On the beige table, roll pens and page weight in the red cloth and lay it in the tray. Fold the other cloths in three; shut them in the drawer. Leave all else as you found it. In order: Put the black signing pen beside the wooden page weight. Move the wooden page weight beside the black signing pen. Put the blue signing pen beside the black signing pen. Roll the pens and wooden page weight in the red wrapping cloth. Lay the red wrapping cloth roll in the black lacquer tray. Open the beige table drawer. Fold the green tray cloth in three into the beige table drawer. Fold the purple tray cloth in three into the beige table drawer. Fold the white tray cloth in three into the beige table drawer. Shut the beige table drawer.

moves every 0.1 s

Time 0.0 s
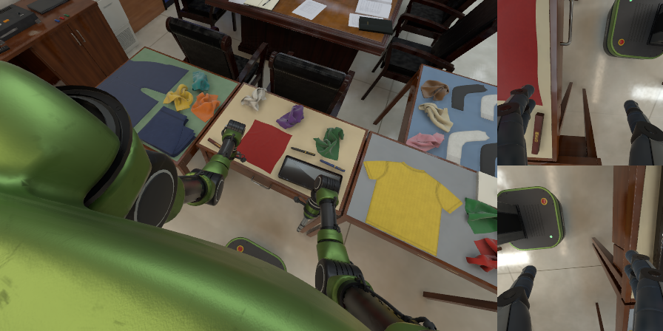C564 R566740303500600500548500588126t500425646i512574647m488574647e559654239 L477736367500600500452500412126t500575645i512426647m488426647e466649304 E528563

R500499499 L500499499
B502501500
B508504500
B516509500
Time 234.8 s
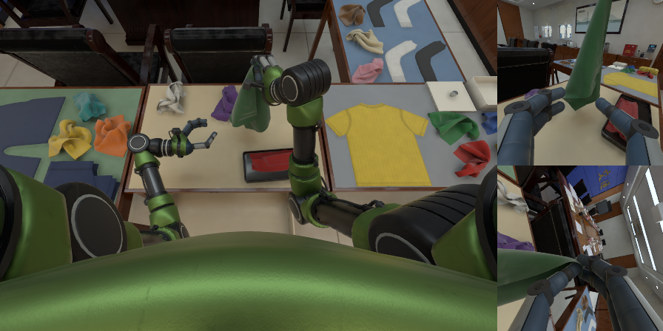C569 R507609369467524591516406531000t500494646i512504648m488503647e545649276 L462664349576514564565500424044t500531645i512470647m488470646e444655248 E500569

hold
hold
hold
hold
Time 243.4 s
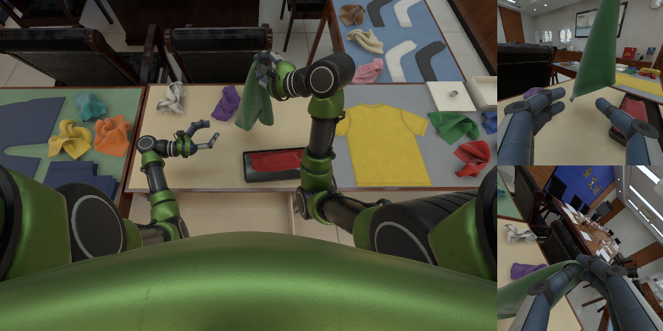C569 R508607369455523586542420543000t500495646i512503648m488503647e550649278 L463673354576509564565500424044t500531645i512470647m488470646e442654253 E500569

R500500499523492466500
R500499499524492466500
R499499498524491466500
R499499498522490464500
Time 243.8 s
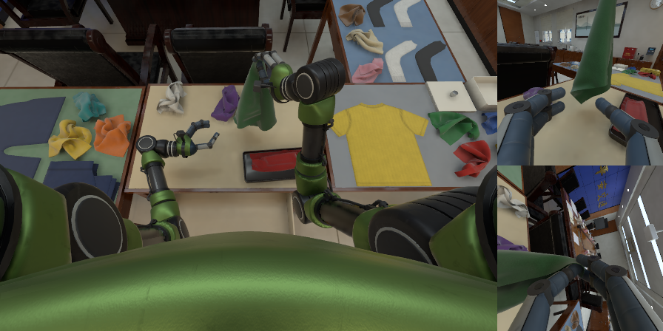C569 R508607369454517587504402521000t500495646i512503648m488503647e548650276 L463673354576509564565500424044t500531645i512470647m488470646e442654253 E500569

R499499498519488461500
R499499499517487459500
R499499499517487458500
R499499499517487457500
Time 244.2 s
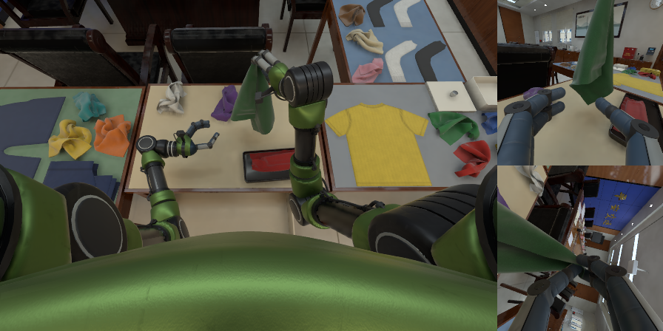C569 R507607369450521584459409498000t500495646i512503648m488503647e545650276 L463673354576509564565500424044t500531645i512470647m488470646e442654253 E500569

R499499499516486458500
R500498499514485461500
R501499499512483465500
R500499499510482467500 L501499499
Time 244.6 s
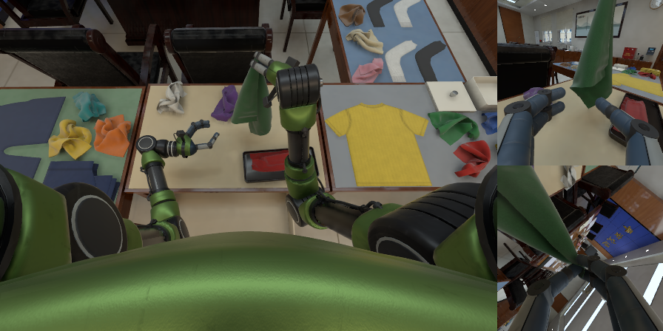C569 R507607369447530579426438474000t500495646i512503648m488503647e543649275 L463673354576509564565500424044t500531645i512470647m488470646e443654253 E500569

R500499500509481468500
R500498500509481469500
R501498500509481469500
R500498499509481469500
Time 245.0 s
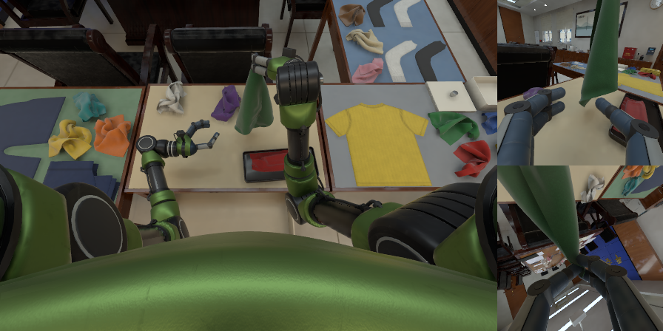C569 R507607369444542571417470452000t500495646i512503648m488503647e543649277 L463673354576509564565500424044t500531645i512470647m488470646e442654253 E500569

R500499499508482470500
R500499499506487478500
hold
hold
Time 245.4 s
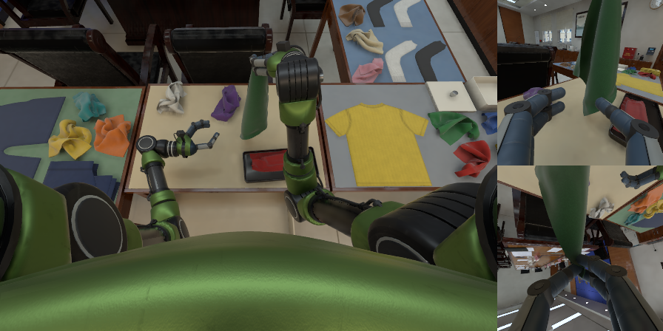C569 R507607369446553565422496438000t500495646i512503648m488503647e542648278 L463673354576509564565500424044t500531645i512470647m488470646e443654253 E500569

hold
hold
hold
hold
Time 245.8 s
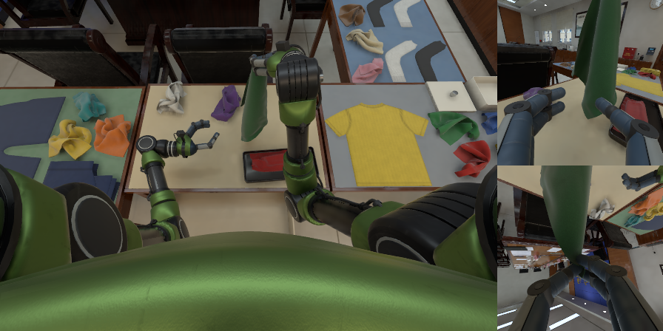C569 R507607369446553565422497437000t500495646i512503648m488503647e542648278 L463673354576509564565500424044t500531645i512470647m488470646e442654253 E500569

hold
hold
hold
hold
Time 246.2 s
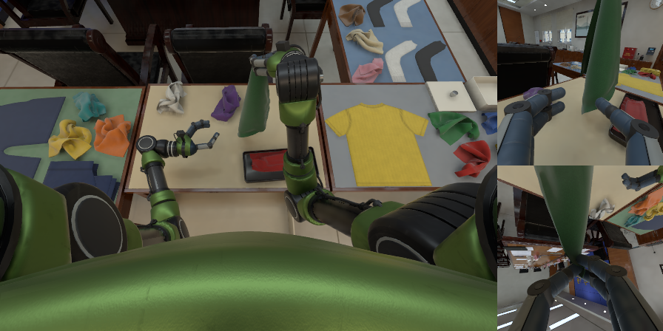C569 R507607369446553565422497437000t500495646i512503648m488503647e542648278 L463673354576509564565500424044t500531645i512470647m488470646e443654253 E500569

hold
hold
hold
hold
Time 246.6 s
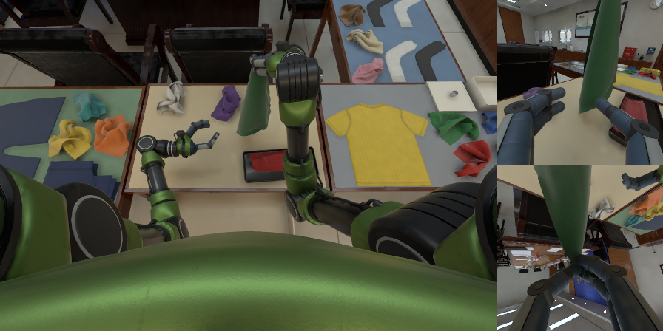C569 R507607369446553565422497437000t500495646i512503648m488503647e542648278 L463673354576509564565500424044t500531645i512470647m488470646e443654253 E500569

hold
hold
hold
hold
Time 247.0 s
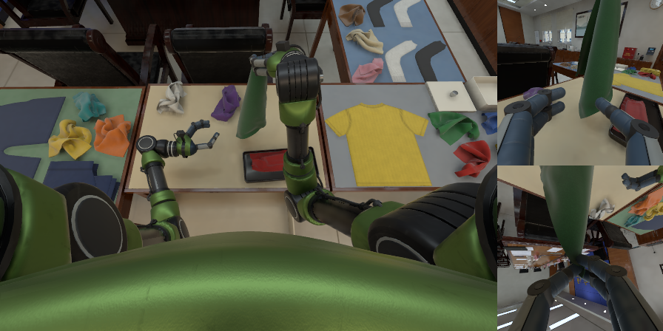C569 R507607369446553565422497437000t500495646i512503648m488503647e542648278 L463673354576509564565500424044t500531645i512470647m488470646e443654253 E500569

hold
hold
hold
hold
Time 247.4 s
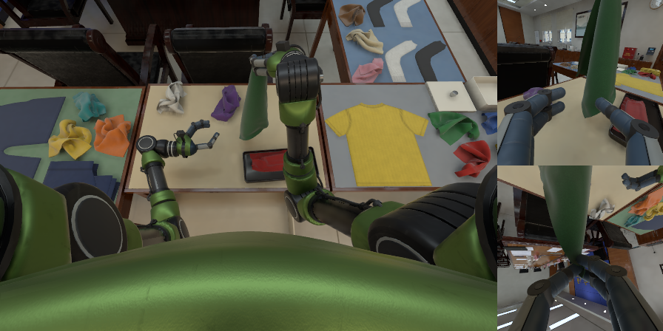C569 R507607369446553565422497437000t500495646i512503648m488503647e542648278 L463673354576509564565500424044t500531645i512470647m488470646e443654253 E500569

hold
hold
hold
hold
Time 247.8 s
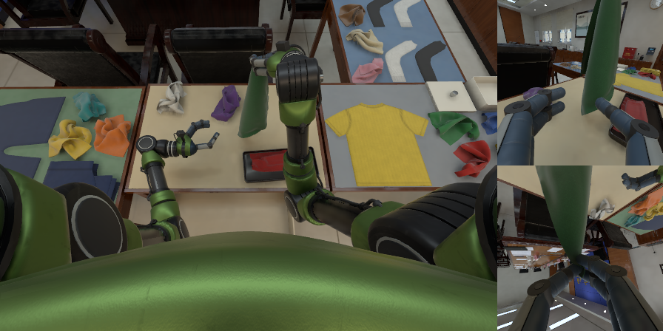C569 R507607369446553565422497437000t500495646i512503648m488503647e542648278 L463673354576509564565500424044t500531645i512470647m488470646e443654253 E500569

hold
hold
hold
hold
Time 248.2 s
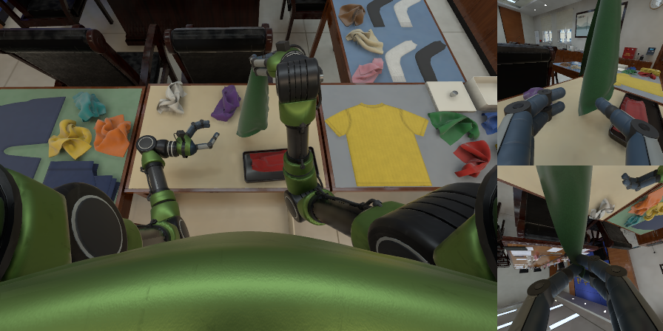C569 R507607369446553565422497437000t500495646i512503648m488503647e542648278 L463673354576509564565500424044t500531645i512470647m488470646e443654253 E500569

hold
R501499499500493500500
R501498500500486499500
R501498501500481499500
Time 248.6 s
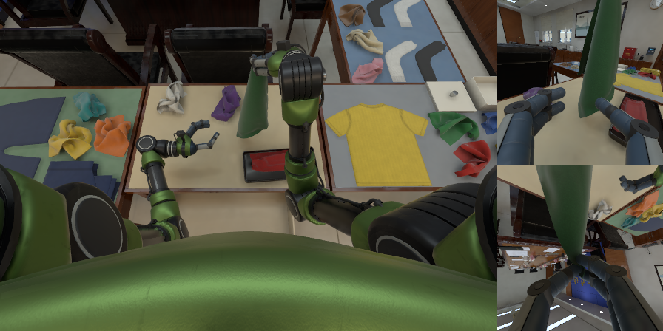C569 R506607370442553561426497433000t500495646i512503648m488503647e543648279 L463673354576509564565500424044t500531645i512470647m488470646e443654253 E500569

R502498502500479499500
R502498502500478499500
R502497501500478500500
R501497501500478500500
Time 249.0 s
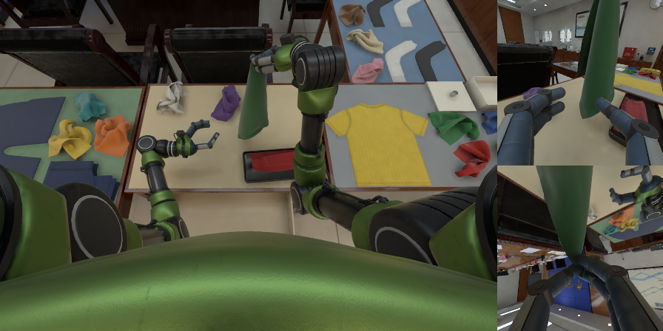C569 R506606370430554546444498417000t500495646i512503648m488503647e547647283 L463673354576509564565500424044t500531645i512470647m488470646e442654253 E500569

R501497501500478500500
R501498502500478499500
R501497502500478499500
R501498502500478499500
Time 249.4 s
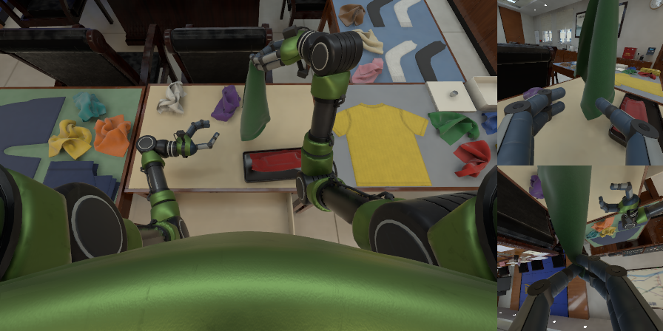C569 R506606371421555527467498406000t500495646i512503648m488503647e550645289 L463673354576509564565500424044t500531645i512470647m488470646e442654253 E500569

R500497502500479499500
R500498502500479500500
R500497502500479500500
R501497502500478500500
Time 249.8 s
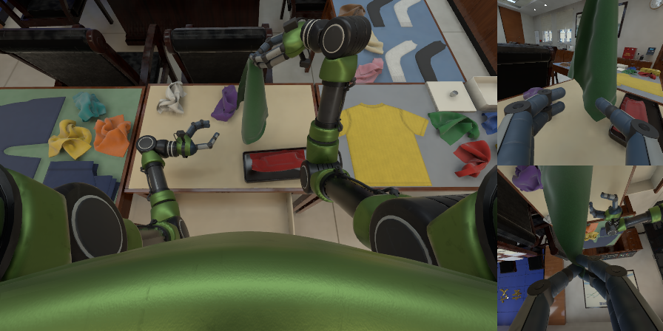C569 R506605371417556507490498400000t500495646i512503648m488503647e553641296 L463673354576509564565500424044t500531645i512470647m488470646e442654253 E500569

R501497501500478499500
R500497502501478499500
R499497502500478499500
R499498502500479499500
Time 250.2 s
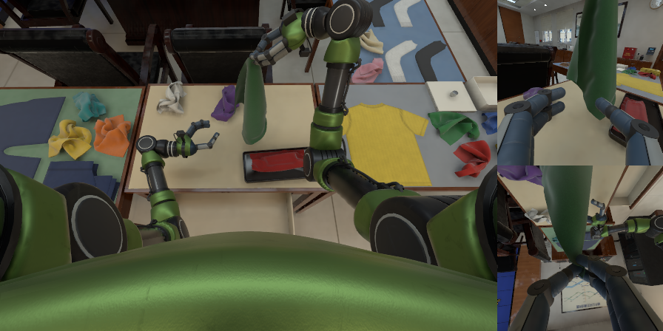C569 R506605371419557486516498401000t500495646i512503648m488503647e554636303 L463673353576509564565500424044t500531645i512470647m488470646e442654252 E500569

R500498502500479499500
R500498502500479500500
R499497501500479500500
R499498501500485500500
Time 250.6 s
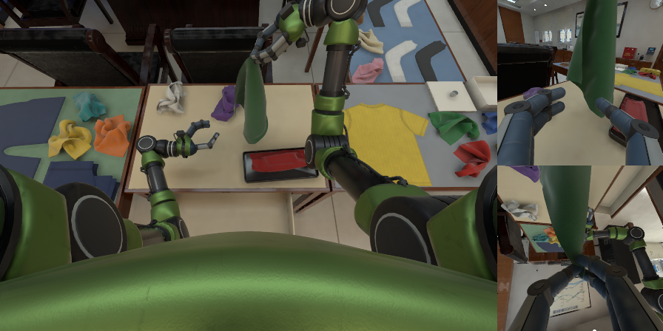C569 R505604372425557467539497408000t500495646i512503648m488503647e555630310 L463673353576509564565500424044t500531645i512470647m488470646e442654252 E500569

hold
R500499499
hold
hold
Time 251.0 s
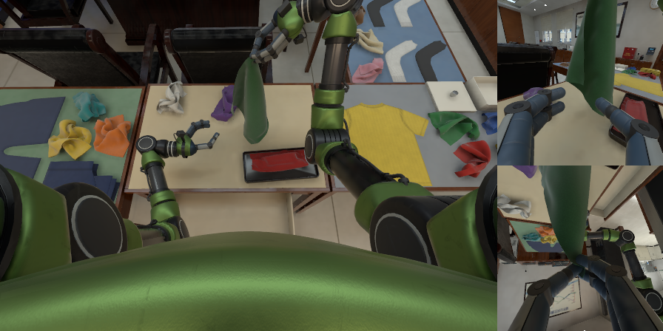C569 R505604372428557461545497411000t500495646i512503648m488503647e555628312 L463673353576509564565500424044t500531645i512470647m488470646e443654252 E500569

hold
hold
hold
hold
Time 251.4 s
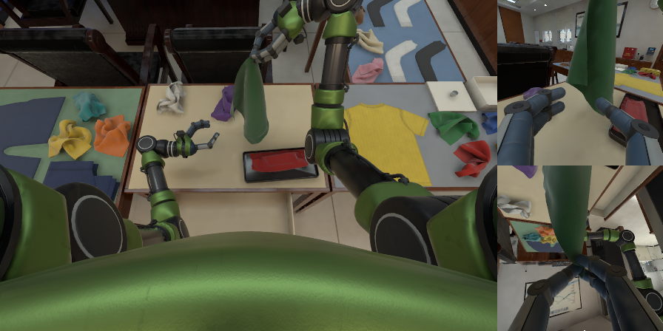C569 R505604372428557461545497411000t500495646i512503648m488503647e555628312 L463673353576509564565500424044t500531645i512470647m488470646e442654252 E500569

hold
hold
hold
hold
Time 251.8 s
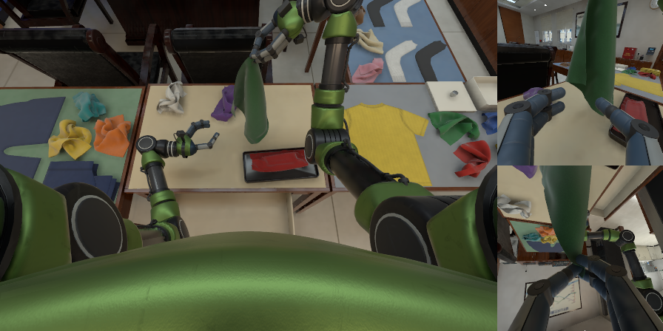C569 R505604372428557462545497411000t500495646i512503648m488503647e555628312 L463673353576509564564500424044t500531645i512470647m488470646e442654252 E500569

hold
hold
hold
hold
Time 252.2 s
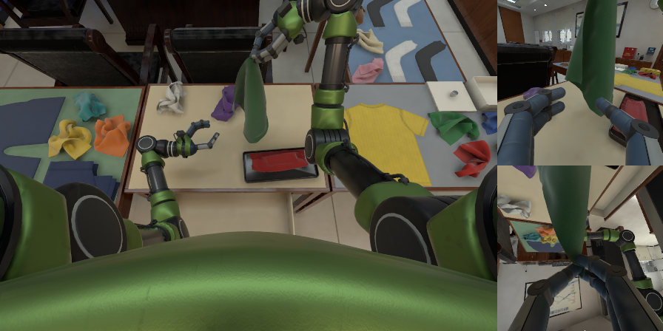C569 R505604372428557462545497411000t500495646i512503648m488503647e555628312 L463673353576509564565500424044t500531645i512470647m488470646e442654252 E500569

hold
hold
hold
hold
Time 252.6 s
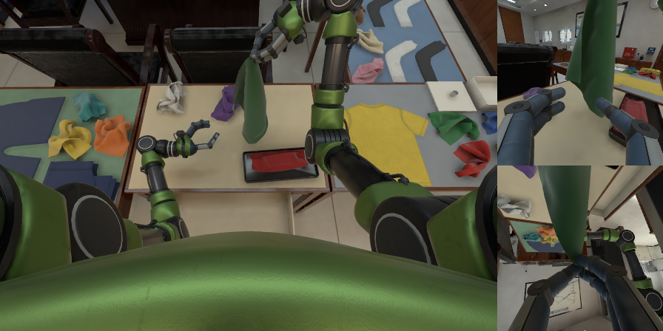C569 R505604372428557462545497411000t500495646i512503648m488503647e555628312 L463673353576509564565500424044t500531645i512470647m488470646e442654252 E500569

hold
hold
hold
hold
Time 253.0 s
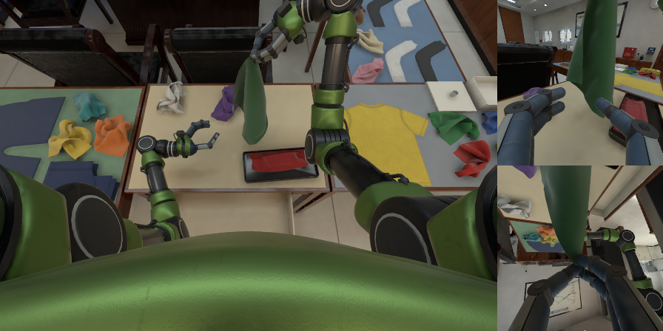C569 R505604372428557462545497411000t500495646i512503648m488503647e555628312 L463673353576509564565500424044t500531645i512470647m488470646e442654252 E500569

hold
hold
hold
hold
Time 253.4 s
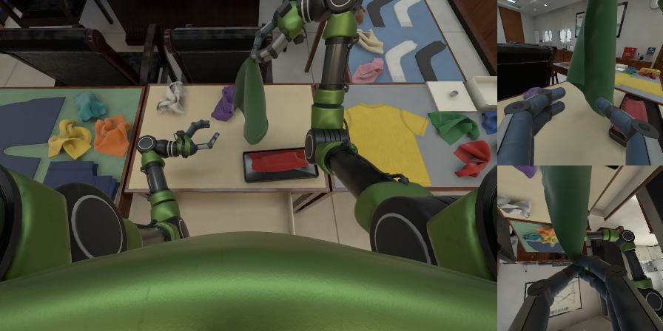C569 R505604372428557462545497411000t500495646i512503648m488503647e555628312 L463673353576509564565500424044t500531645i512470647m488470646e442654252 E500569

hold
hold
hold
hold
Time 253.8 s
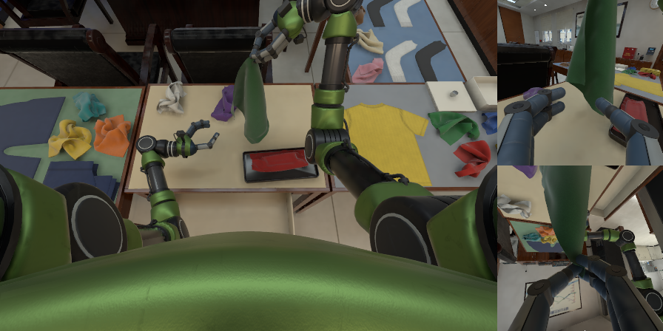C569 R505604372428557462545497411000t500495646i512503648m488503647e555628312 L463673353576509564565500424044t500531645i512470647m488470646e442654252 E500569

hold
hold
hold
hold
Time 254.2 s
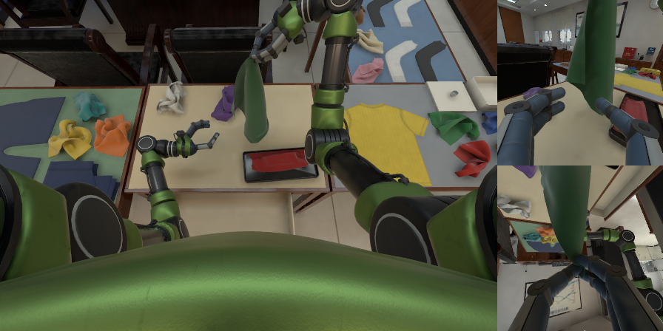C569 R505604372428557462545497411000t500495646i512503648m488503647e555628312 L463673353576509564565500424044t500531645i512470647m488470646e442654252 E500569

hold
hold
hold
hold
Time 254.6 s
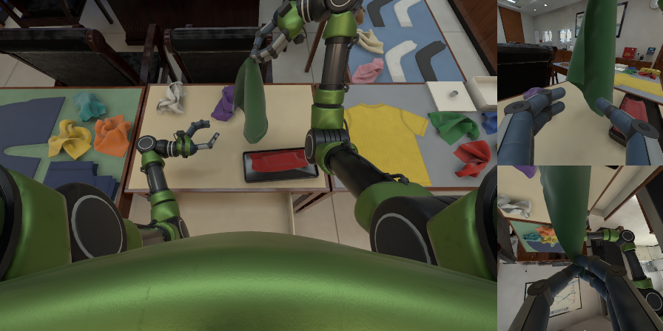C569 R505604372428557462545497411000t500495646i512503648m488503647e555628312 L463673353576509564565500424044t500531645i512470647m488470646e442654252 E500569

hold
hold
hold
hold
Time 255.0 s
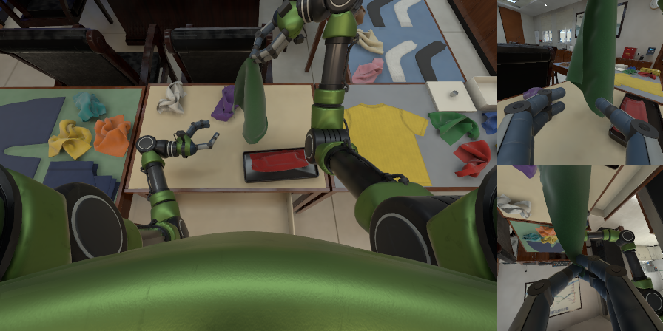C569 R505604372428557462545497411000t500495646i512503648m488503647e555628312 L463673353576509564565500424044t500531645i512470647m488470646e442654252 E500569

hold
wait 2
L501499500500499499500i500501500
L508500504501495499500t500495500i500505500m500505500
L515501509502490498500
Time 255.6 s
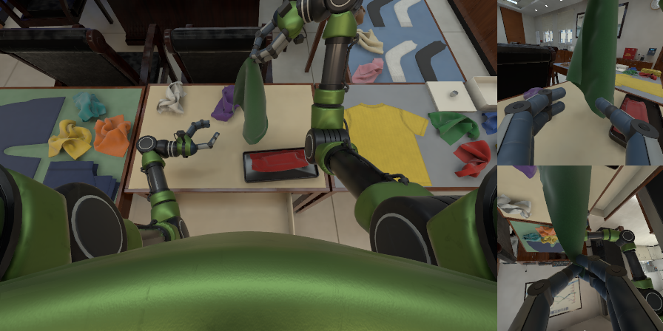C569 R505604372428557462545497411000t500495646i512503648m488503647e555628312 L463673354575508565566500425042t500530645i512472647m488471646e443655252 E500569

L521501512503486498500i500505500
L523501514503484498500t500499500i500501500m500501500
L524501514503483498500t500496499i500503499m500503499
L524501514503483497500t500498500i500501500m500502500
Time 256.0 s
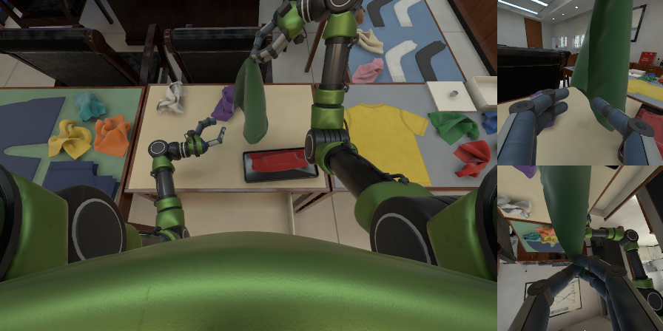C569 R505604372428557462545497411000t500495646i512503648m488503647e554628312 L470674359564505577577500436033t500526645i512476646m488475646e445655246 E500569

L524501515503483497500t500497500i500503500m500503500
L523501515503484498500t500493498i500507499m500506499
L519501516502488499500t500499500i500501500m500501500
L515500517t500502501i500498501m500499501
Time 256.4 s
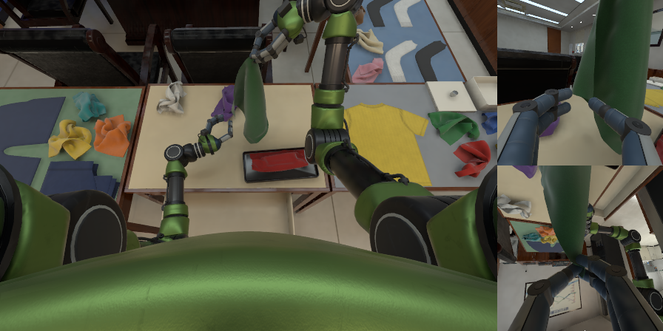C569 R505604372428557462545497411000t500495646i512503648m488503647e554628312 L477674365549501587587500451023t500521644i512480646m488480646e446654241 E500569

L512500518
L511499519
L511499520i500499500m500499500
L511499519
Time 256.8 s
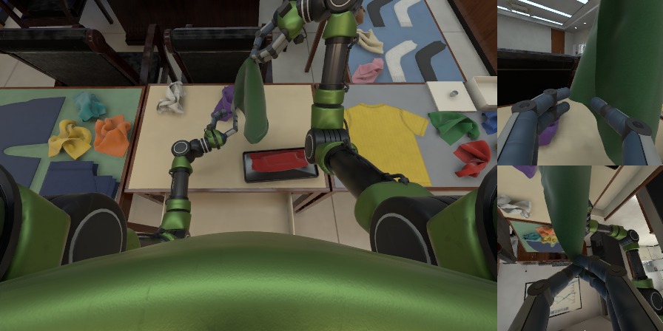C569 R505604372428557462545497411000t500495646i512503648m488503647e554628312 L481674371547500588588500453029t500524645i512477647m488478647e445655246 E500569

L508499513
hold
hold
Lt500496500i500505500m500504500
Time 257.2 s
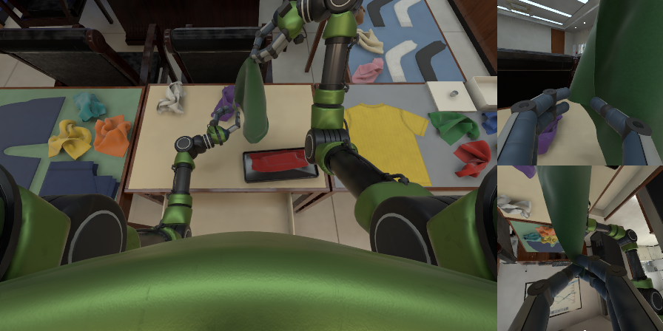C569 R505604372428557462545497411000t500495646i512503648m488503647e554628312 L483674375547500588588500453030t500524646i512477647m488477647e445655249 E500569

Lt500495500i500506500m500505500
Lt500495500m500505500
Lt500495500i500506500m500505500
Lt500495500i500506500m500505500
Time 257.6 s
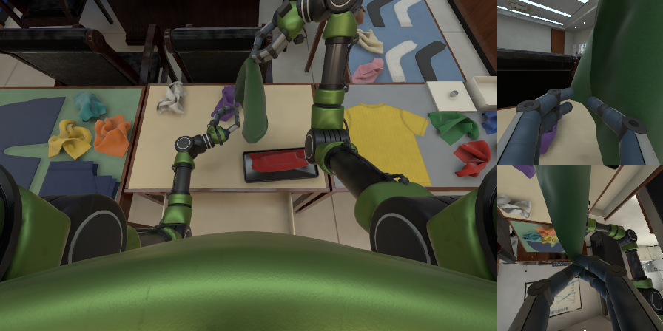C569 R505604372428557462545497411000t500495646i512503648m488503647e554628312 L483674375547500588588500453018t500518646i512483647m488482647e445655249 E500569

Lt500495500i500506500m500505500
Lt500495500i500506500m500505500
Lt500495500i500506500m500505500
Lt500495500i500506500m500505500
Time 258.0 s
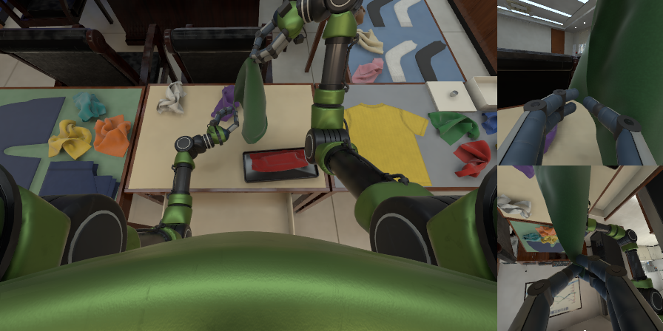C569 R505604372428557462545497411000t500495646i512503648m488503647e554628312 L483674375547500588588500453006t500512646i512490647m488488647e445655249 E500569

Lt500495500i500506500m500506500
Lt500495500i500506500m500506500
Lt500495500i500506500m500506500
Lt500495500m500506500
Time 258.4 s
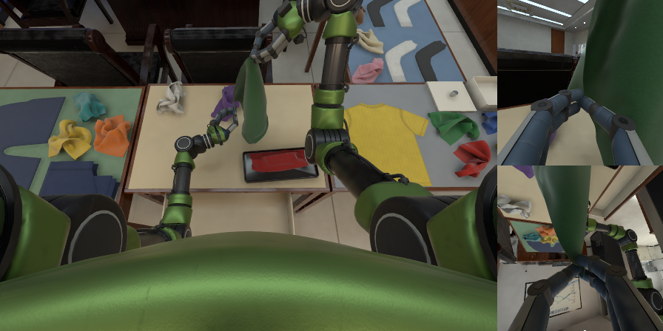C569 R505604372428557462545497411000t500495646i512503648m488503647e554628312 L483674375547500588588500453000t500507646i512496648m488495647e445655249 E500569

Lt500498499i500503498m500502499
Lt500494497i500506497m500505498
Lt500490495i500510496m500508496
Lt500486493i500513494m500511495
